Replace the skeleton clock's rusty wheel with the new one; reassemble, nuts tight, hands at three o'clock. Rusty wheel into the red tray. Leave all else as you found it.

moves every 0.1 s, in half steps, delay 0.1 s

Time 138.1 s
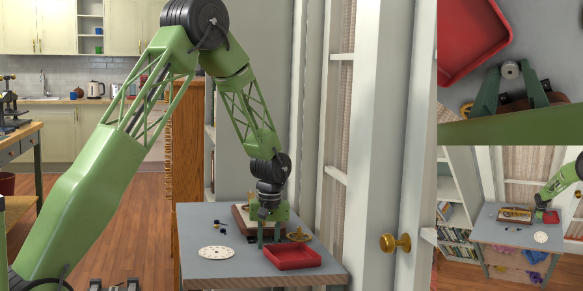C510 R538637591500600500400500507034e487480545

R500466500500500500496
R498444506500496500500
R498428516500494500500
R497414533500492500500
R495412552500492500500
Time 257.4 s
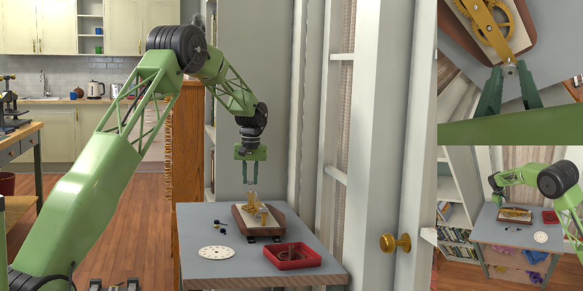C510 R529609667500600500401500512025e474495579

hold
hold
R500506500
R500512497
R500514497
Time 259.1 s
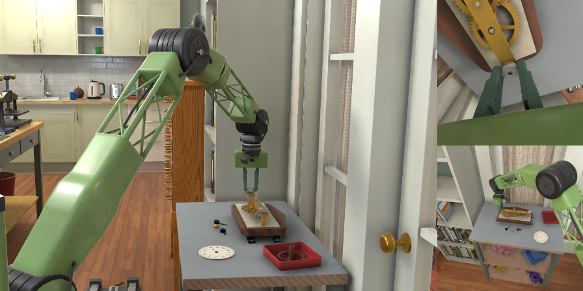C510 R530615666500600500400500506025e475496580

R500504500500514500500
R500504500500534500500
R500504500500554500500
R500504500500572500500
R500504500500580500500
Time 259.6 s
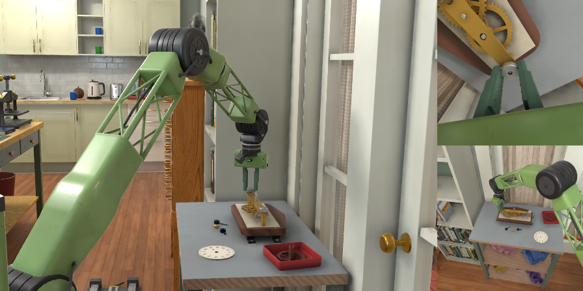C510 R530615666500600500407500536025e475497580

R500504500500580500500
R500504500500580500500
R500504500500582500500
R500504500500582500500
R500504500500580500500
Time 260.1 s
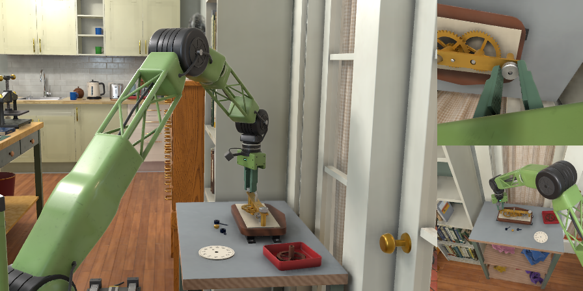C510 R530615666500600500458500591025e475497580

R501504498500580500500
R501504498500582500500
R501504498500582500500
R501504498500580500500
R501504498500580500500
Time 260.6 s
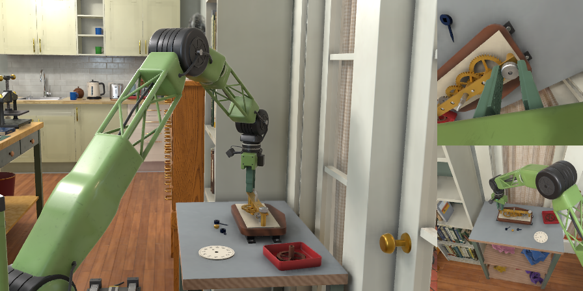C510 R530615666500600500533500595025e475497580

R500504497500582500500
R500504497500582500500
R500504497500580500500
R500504497500580500500
R500504497500582500500
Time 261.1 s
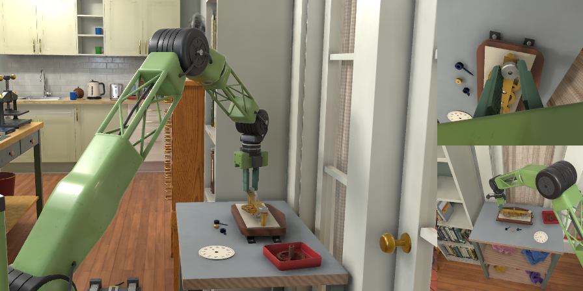C510 R530615667500600500589500546025e475497580

R500504497500582500500
R500504497500580500500
R500504497500580500500
R500504497500566500500
R498504496500534500500
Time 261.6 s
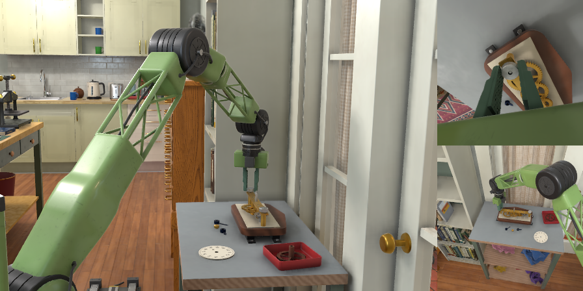C510 R530615667500600501596500473025e475497580

hold
hold
R500502497497486500510
R498500499497466500507
R498498499500446500500
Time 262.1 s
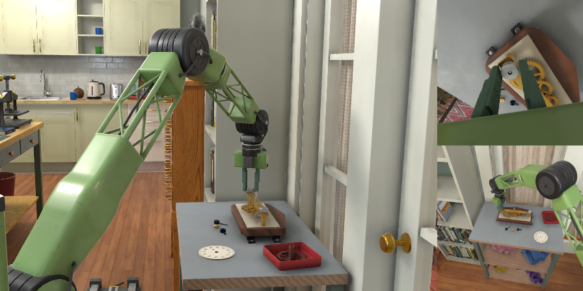C510 R530615666500600500596500472034e475497580

R500498500500430500500
R500500500500422500500
R500502500500422500500
R500500500500422500500
R500500500500420500500
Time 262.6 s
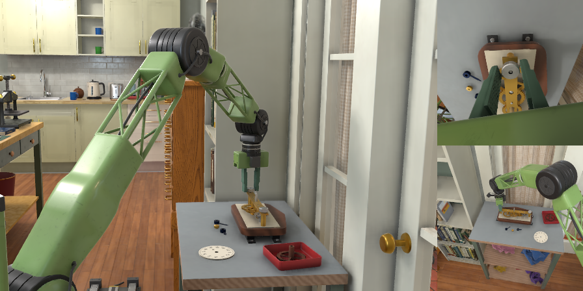C510 R530615666500600500592500540032e475496580

R500500500500420500500
R500498500500422500500
R500500500500422500500
R500502500500422500500
R500500500500422500500
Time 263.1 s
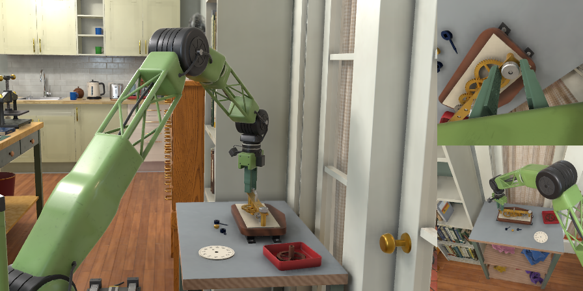C510 R530615666500600500539500592032e475496580

R500500500498420499500
R500500500498420499500
R500500500500422500500
R500500500500422500500
R500500500500422500500
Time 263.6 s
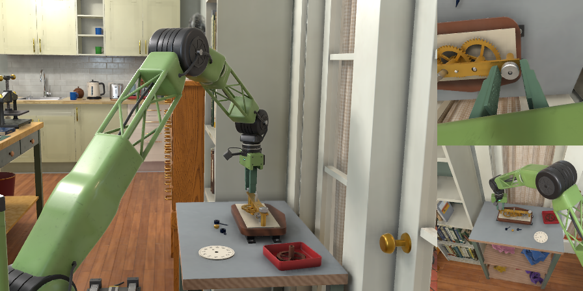C510 R530615666500600500465500594032e475496580

R500500500500422500500
R501500498500420500500
R500500500500420500500
R500502500500422500500
R500500500500422500500
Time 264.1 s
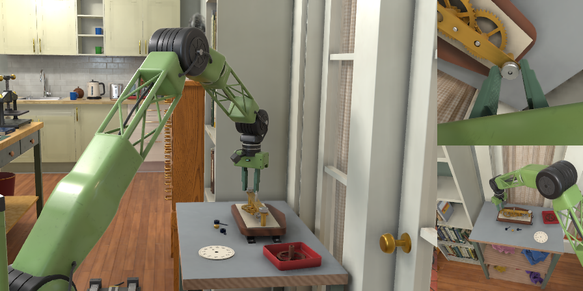C510 R530615666500600500410500543032e475496580

R500498500500422500500
R500500500498422499500
R500500500498420499500
R499500502500420500500
R500500500500422500500
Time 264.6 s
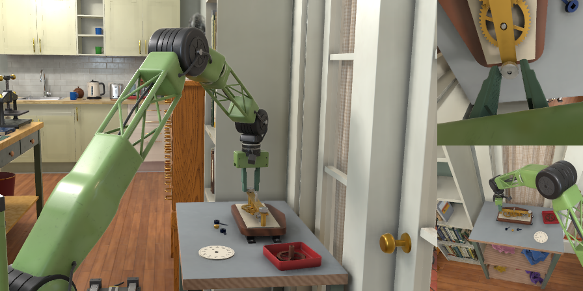C510 R530615666500600500405500469032e475496580

R500500500500422500500
R500500500500422500500
R500500500500422500500
R500500500500420500500
R500500500500420500500
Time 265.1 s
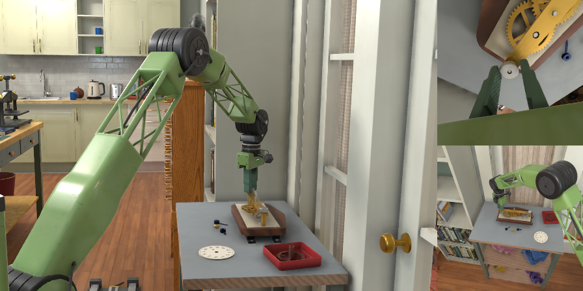C510 R530614666500600500452500412032e475496580

R500500500500422500500
R500500500500422500500
R500500500500420500500
R500500500500420500500
R500500500500422500500
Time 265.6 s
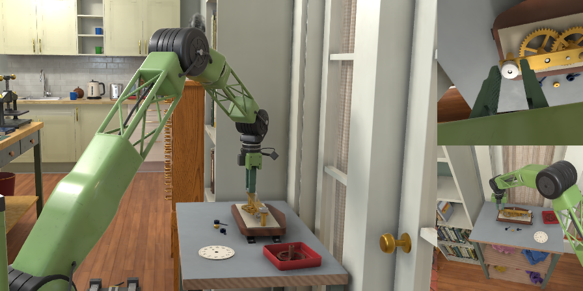C510 R530614666500600500526500403032e475496580

R500502500500422500500
R500502500500442500479
R500500500500502500500
R500500500500556500500
R500500500500576500500
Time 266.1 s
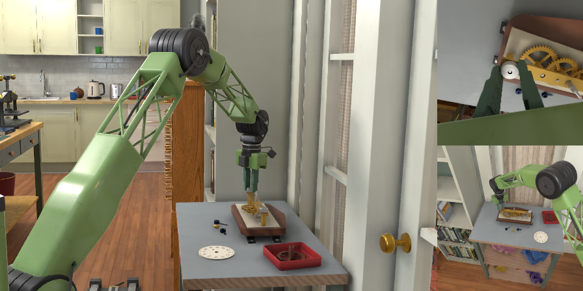C510 R530615666500600500557500418026e475497580

R500500500500578500500
R500500500500578500500
R500500500500580500500
R500500500500580500500
R500498500500578500500
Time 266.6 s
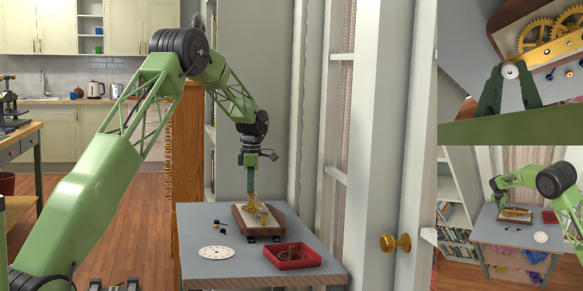C510 R530615666500600500485500401025e475497580

R500500500500578500500
R500500500500578500500
R500500500500578500500
R501498498500578500500
R501498498500580500500
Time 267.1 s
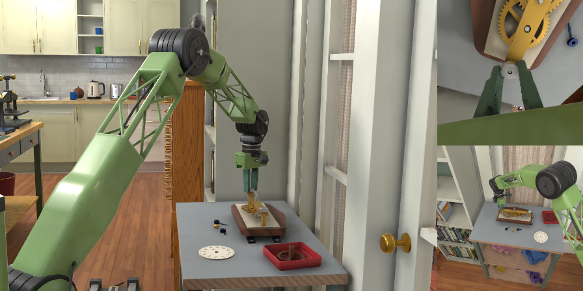C510 R530615666500600500421500438025e475497580

R498498499500580500500
R498498499500578500500
R498500499500578500500
R500500497500578500500
R500500497500578500500
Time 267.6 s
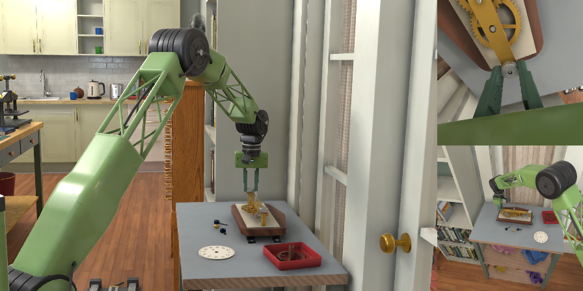C510 R530615666500600500400500509025e475497580

R498500499500578500500
R498498499500578500500
R498498499500580500500
R498500499500580500500
R498500499500578500500
